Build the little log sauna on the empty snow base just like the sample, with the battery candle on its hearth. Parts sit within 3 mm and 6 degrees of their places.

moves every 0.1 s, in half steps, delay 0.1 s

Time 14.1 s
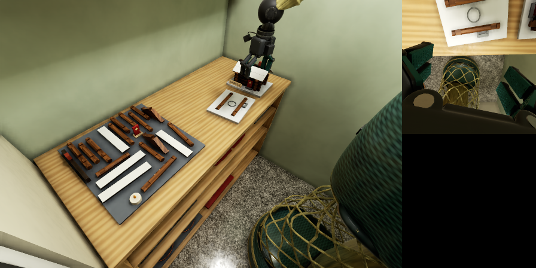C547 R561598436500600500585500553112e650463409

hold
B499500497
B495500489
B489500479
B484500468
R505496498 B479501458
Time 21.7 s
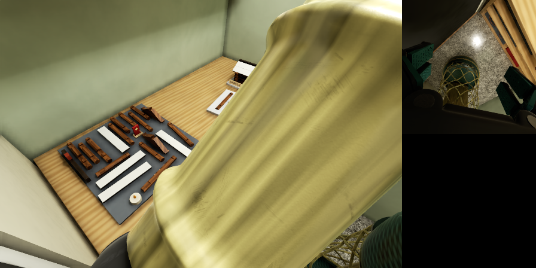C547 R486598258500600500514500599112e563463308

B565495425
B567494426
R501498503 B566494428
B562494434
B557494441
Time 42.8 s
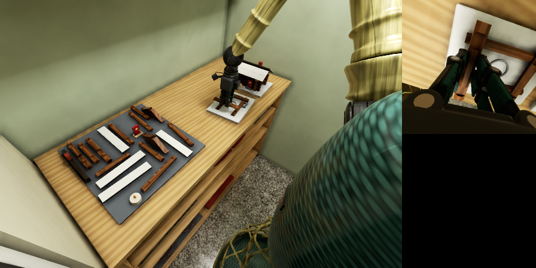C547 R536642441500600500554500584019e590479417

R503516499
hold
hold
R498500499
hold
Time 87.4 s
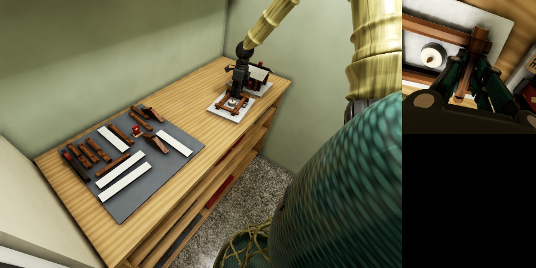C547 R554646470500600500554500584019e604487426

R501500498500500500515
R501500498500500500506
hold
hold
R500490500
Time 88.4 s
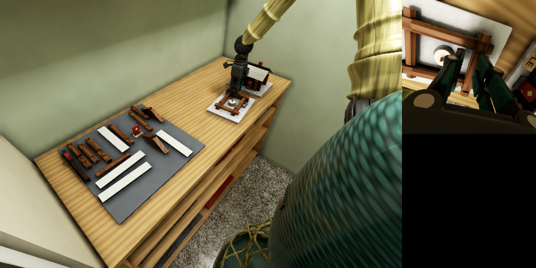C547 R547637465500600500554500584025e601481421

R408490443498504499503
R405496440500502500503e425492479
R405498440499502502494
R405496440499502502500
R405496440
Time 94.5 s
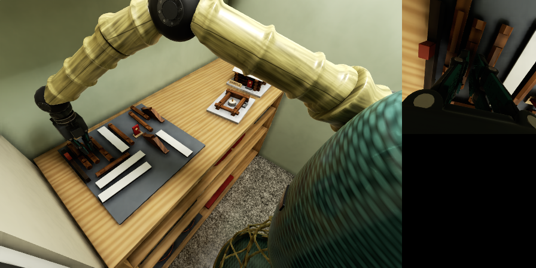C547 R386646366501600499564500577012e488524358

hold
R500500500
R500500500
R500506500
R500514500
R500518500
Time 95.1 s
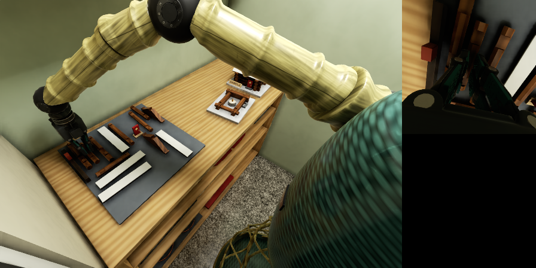C547 R386647366500600499564500577012e488526358

R500516500
R504508505
R507500508
R507488508
R504478502501500498518
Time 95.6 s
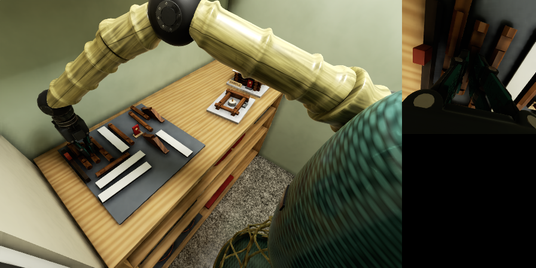C547 R387649367500600499564500577012e488525359

R501480498
R499492497
hold
hold
R500498500
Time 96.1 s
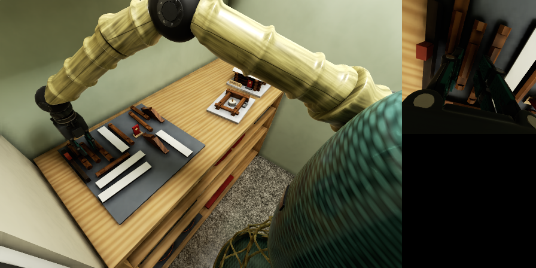C547 R387646367501600500564500577030e488524358

R501496498
hold
hold
hold
R498508499499500502495
R498516499
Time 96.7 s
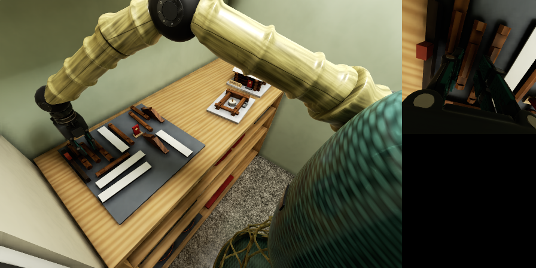C547 R387646367501600500564500577030e489524358

R500524500
R500526500
R501524498
R501516498
R500508500
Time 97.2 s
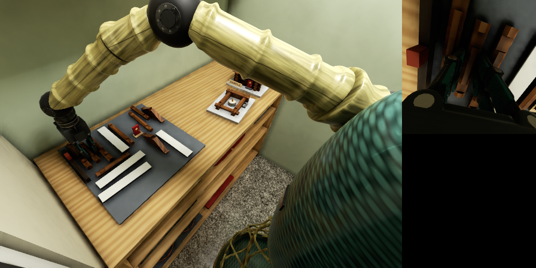C547 R387652367501600499564500577025e487528359

hold
hold
R500498500500500500496
hold
R500500500500500500486
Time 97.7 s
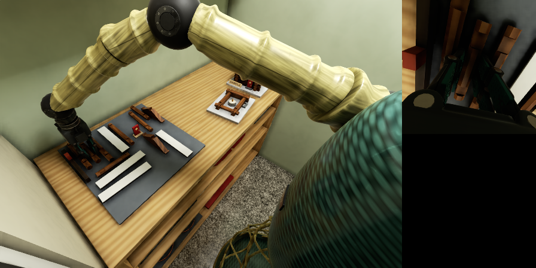C547 R387653367500600499564500577025e487528359

hold
hold
hold
R503498499
R503484499
R502464501
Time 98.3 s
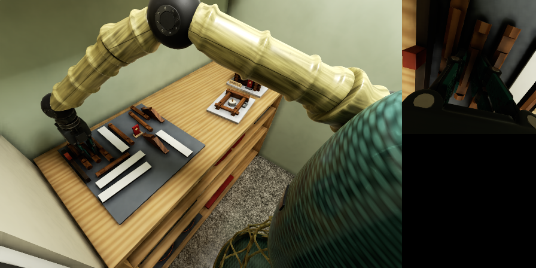C547 R387653367501600499564500577019e487528359

R507434504
R519418507
R547428522
R574450536500498500500e550420533
R591474547e555426542
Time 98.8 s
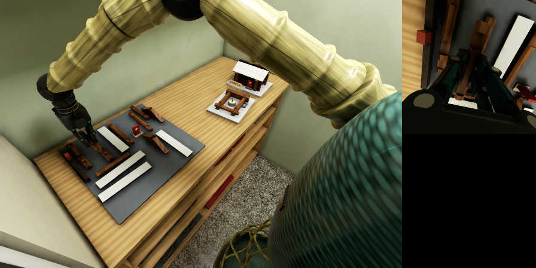C547 R394636370500600500564500577019e493514359

R597490548e554436539
R599498547499498497500e552446538
R597500548e552450538
R599500549501498498500e552454538
R599500549501498498500e552458538
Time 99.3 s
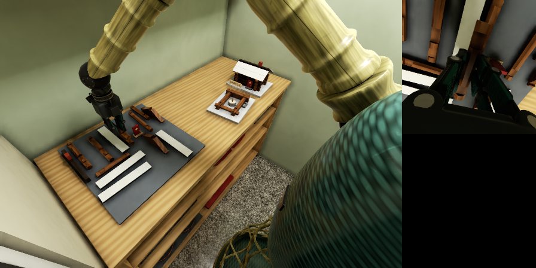C547 R423634384499600500562501578019e511494372

R599500549499498497500e553462537
R597500548498498499500e553464537
R597500548500496500500e556466536
R597500548e556470536
R597500548501498498500e556472536
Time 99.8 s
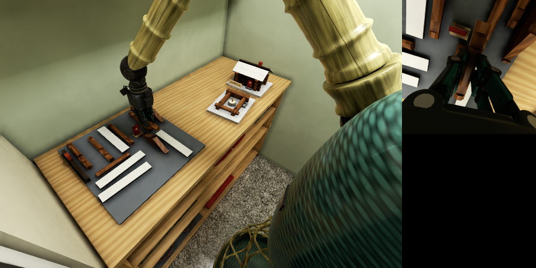C547 R450634398499600499560501580019e527484382

R597500548
R597500548499498497500
R598500546
R598500546501498498500
R597500548
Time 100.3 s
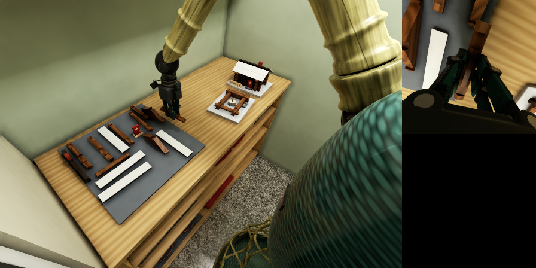C547 R473634409500600499559501581019e540479390

R597500548501498498500
R597500548501498498500
R597500548501496498500e570488534
R596500545e572492535
R597500548e570490530
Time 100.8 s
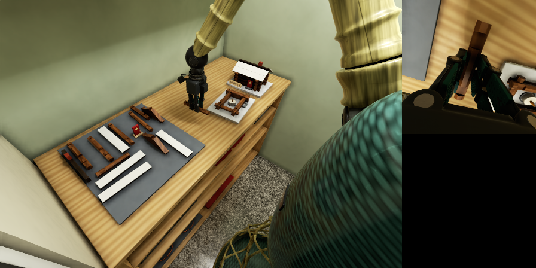C547 R500634422500600499557501582019e558474399

R597500548500498500500e568492526
R596500545e569494524
R591502545501498498500e566496521
R583506541e557500521
R570510534501498498500
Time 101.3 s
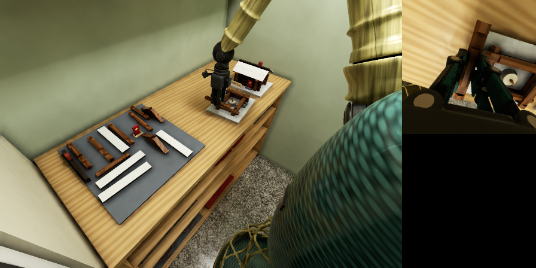C547 R528635436499600499555501583019e582473408

R555514529
R542520519
R524524510
R509524505
R504514502
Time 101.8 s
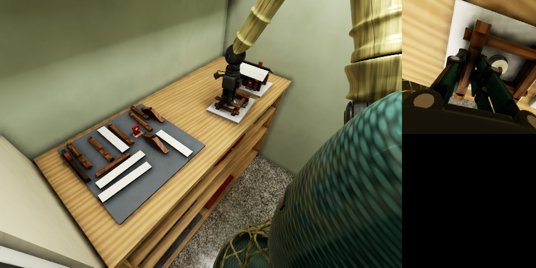C547 R537640440500600499555501584019e586475412

hold
hold
hold
hold
R498500499
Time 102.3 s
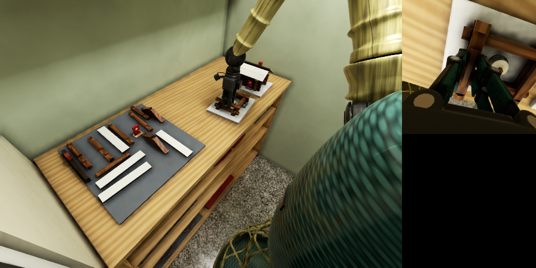C547 R538641441500600500555500584019e585476412

R498500499
R496500498
hold
hold
hold
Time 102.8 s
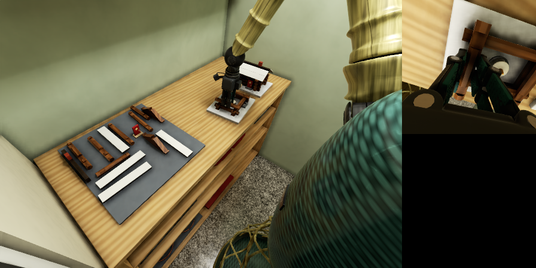C547 R537641441500600499555500584019e584476412

R500502500500498500500
R500508500500496500500
R500514500
R500516500
R500514500
R500510500
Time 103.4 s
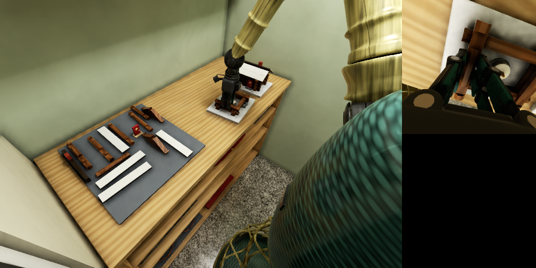C547 R537644441500600499553501585019e583478414

R501506498
hold
hold
R498500499500502500514
R498500499500502500506
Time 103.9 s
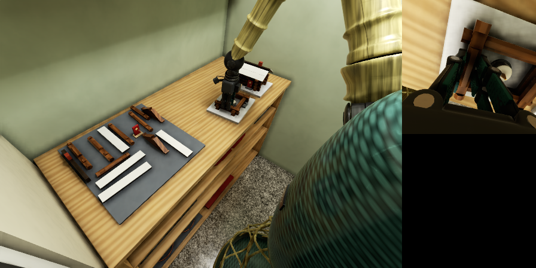C547 R537646441500600499553500585019e581479415

hold
R501500498
R501492498
R500476500
R486462497
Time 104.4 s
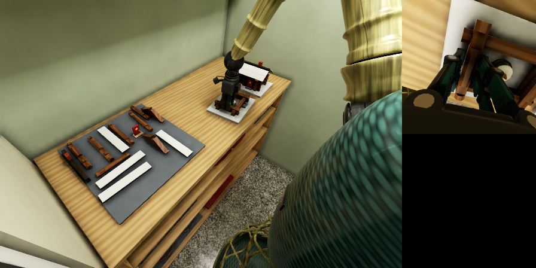C547 R537645441500600499554500584025e583477414

R461458489
R432466483500502500500
R408478477500504500500
R398490474500506500500e437506483
R396496475e433512486
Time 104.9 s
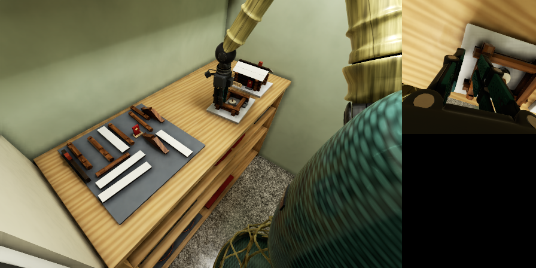C547 R521636437500600500556500583025e573475408

R398498474500504500504e432516487
R398496474500504500500
R396498475499506502500
R396498475
R396498475501504503500
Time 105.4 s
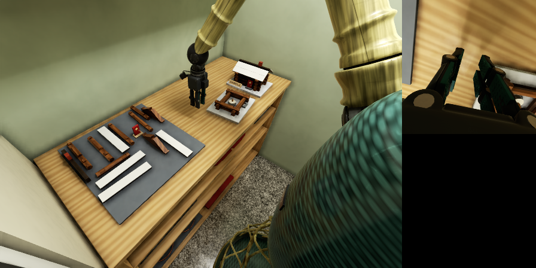C547 R493636430501600499559500580029e555480403

R397498476502506501500
R398498474
R397498473499504502503
R396498475499504502503
R397498476501504503500e442532481
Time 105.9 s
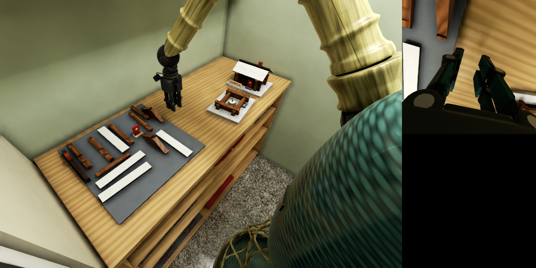C547 R468636424501600500562500578031e540485398

R398498474502504501497e445534480
R398500474500506500500e441538479
R404504477
R414512480501504503500
R432524483
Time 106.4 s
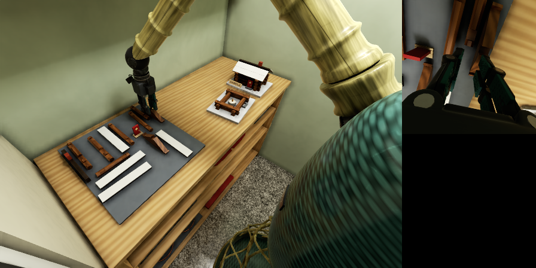C547 R438636417501600500566499575029e520497391

R450538488501502503500
R470542493
R488536498
R499522502
hold
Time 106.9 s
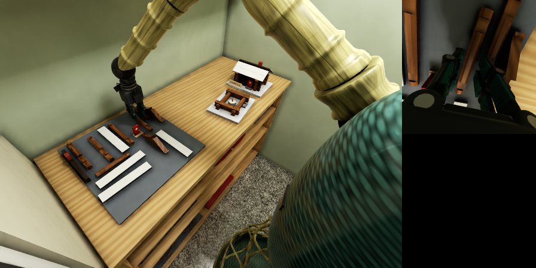C547 R428645415501600500567500574029e513505390

hold
R501500498
hold
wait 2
R502498501
hold
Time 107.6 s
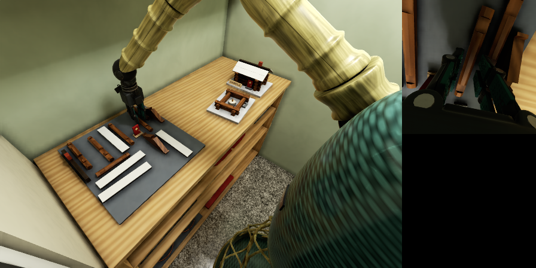C547 R428646415500600500567500574029e513505390

hold
hold
R503508499498502499497
R502518501498504499500
R500526500
R500528500
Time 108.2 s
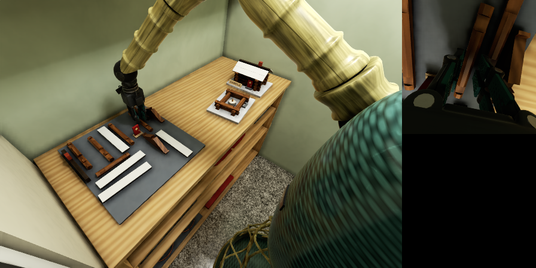C547 R429648415500600499568500573026e512507390

R501522498
R500514500
R500508500
hold
hold
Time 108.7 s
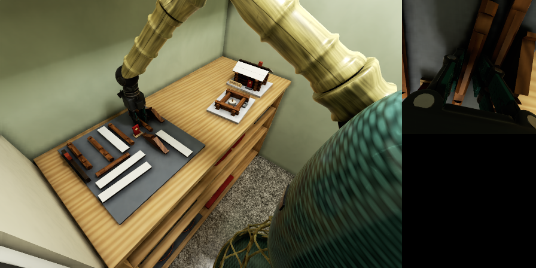C547 R429653415500600499568500573026e511510391

R501498498500500500495
hold
hold
hold
R500500500500500500490
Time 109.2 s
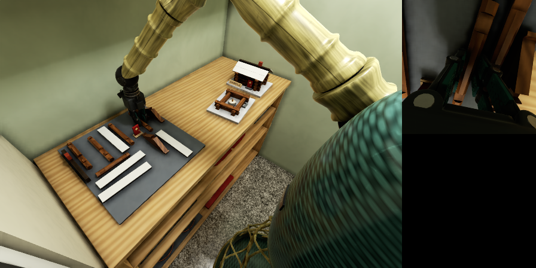C547 R429653415500600499568500573021e511510391

hold
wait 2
R500496500
R500482500
R501462498
R510434503500504500500
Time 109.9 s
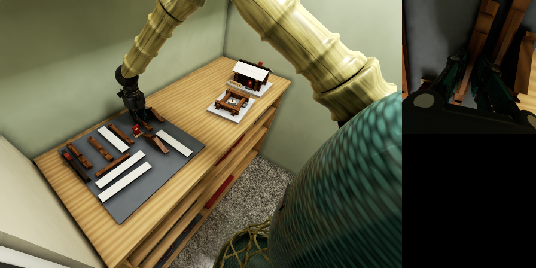C547 R429651416500600499568500573019e512507390

R525416508501510498500
R554428521500520500500
R582456533500530500500e558442510
R598480542498536499500
R601494544499538497500
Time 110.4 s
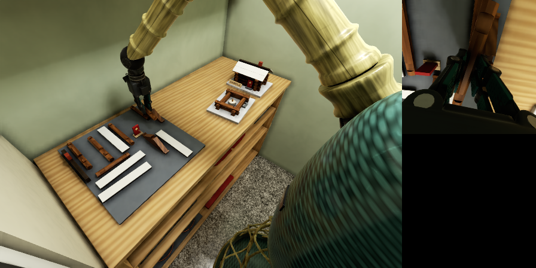C547 R440635420500600500578500563019e522494390

R602502542501538498500
R602502542501538498500
R604500543500538500500
R603502544500538500500
R603502544501538498500
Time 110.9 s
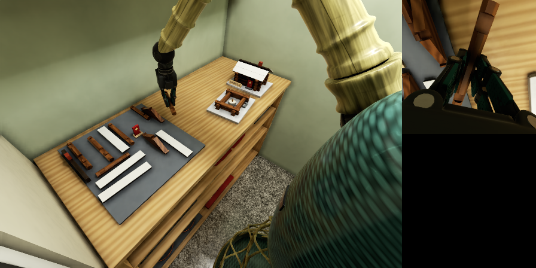C547 R470635433499600500596501528019e538483394

R602502542501536498500
R600502541501536498500e544482519
R601502544501538498500e544484519
R603502544498538499500e541486517
R602502542498538499500e542488515
